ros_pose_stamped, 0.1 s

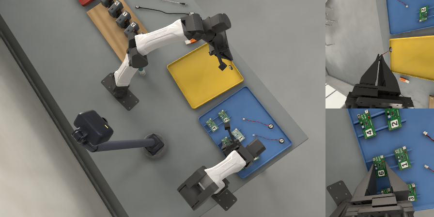R 227 -208 25, 10 38 -92, 97 -25 0, 29. L 437 -14 252, 36 -37 -86, -72 47 -51, 5. Camera -77 -453 1834, 11 29 -95, 72 -68 -12
right_pose: {position: {x: 0.2268, y: -0.2076, z: 0.0246}, orientation: {x: -0.775, y: -0.599, z: -0.158, w: 0.122}}
right_gripper: {position: 0.0290}
left_pose: {position: {x: 0.4369, y: -0.0137, z: 0.2515}, orientation: {x: -0.444, y: 0.855, z: -0.257, w: 0.075}}
left_gripper: {position: 0.0049}

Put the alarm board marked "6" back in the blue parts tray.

right_pose: {position: {x: 0.2302, y: -0.2063, z: 0.0187}, orientation: {x: -0.776, y: -0.594, z: -0.168, w: 0.125}}
right_gripper: {position: 0.0189}
left_pose: {position: {x: 0.4368, y: -0.0138, z: 0.2515}, orientation: {x: -0.444, y: 0.855, z: -0.257, w: 0.074}}
left_gripper: {position: 0.0000}
